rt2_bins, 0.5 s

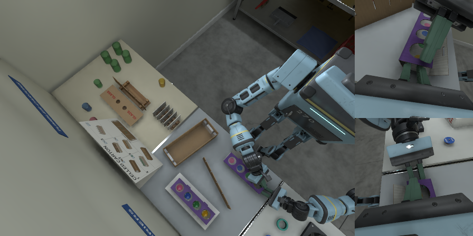R 446 60 881, 9 76 -64, 99 -1 12, 0. L 461 68 839, 10 -81 -57, -99 -11 -1, 16. Base. Camera 776 -283 2054, -23 -22 -95, -69 72 0

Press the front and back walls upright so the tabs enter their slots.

0 128 128 128 128 128 128 255 128 131 138 128 128 128 219 128 128 128
